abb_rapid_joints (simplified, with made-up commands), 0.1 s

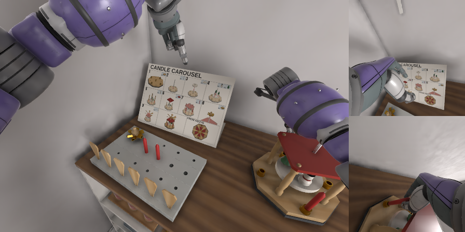R joints 97 22 -51 49 14 -108 65, 633 -339 937, -30 -14 -94, 43 -90 0, 2, tips 16 34 124, 16 58 125, 7 44 63, -10 42 56. L joints 125 24 -68 75 63 -85 68, 663 63 1180, 9 -31 -95, -96 -26 -1, 32, tips 15 -15 124, 15 -80 126, 6 -44 74, -10 -40 66. Torso joints 418. Base. Head 9 36. Camera 178 13 1314, 80 12 -59, 15 -99 0
T_ROB_R: MoveAbsJ [97.2,22.0,-51.5,49.2,14.2,-107.8,65.5], v10, fine, tool0;
T_ROB_R: g_MoveTo 1.9;
T_ROB_R: Set_thumb [15.5,34.2,123.8];
T_ROB_R: Set_index [16.1,57.9,125.2];
T_ROB_R: Set_middle [6.7,44.2,63.1];
T_ROB_R: Set_ring [-10.1,42.3,55.7];
T_ROB_L: MoveAbsJ [125.1,24.2,-68.0,74.7,63.1,-84.7,68.4], v10, fine, tool0;
T_ROB_L: g_MoveTo 32.1;
T_ROB_L: Set_thumb [15.3,-14.5,124.5];
T_ROB_L: Set_index [15.3,-79.7,125.6];
T_ROB_L: Set_middle [6.4,-43.7,74.2];
T_ROB_L: Set_ring [-9.9,-40.4,66.1];
Set_torso [417.6];
Set_base [0.0,0.0,0.0];
Set_head [8.9,36.3];

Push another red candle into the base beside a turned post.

T_ROB_R: MoveAbsJ [97.0,22.2,-51.4,49.8,14.2,-107.9,65.5], v30, fine, tool0;
T_ROB_R: g_MoveTo 0.0;
T_ROB_R: Set_thumb [16.9,44.3,120.8];
T_ROB_R: Set_index [17.6,47.7,121.8];
T_ROB_R: Set_middle [6.6,44.2,62.9];
T_ROB_R: Set_ring [-10.1,42.3,55.6];
T_ROB_L: g_MoveTo 32.4;
T_ROB_L: Set_thumb [15.4,-14.3,124.5];
T_ROB_L: Set_index [15.3,-79.8,125.7];
T_ROB_L: Set_middle [6.4,-43.1,73.7];
T_ROB_L: Set_ring [-9.8,-40.5,65.5];
Set_base [0.0,-0.1,0.0];
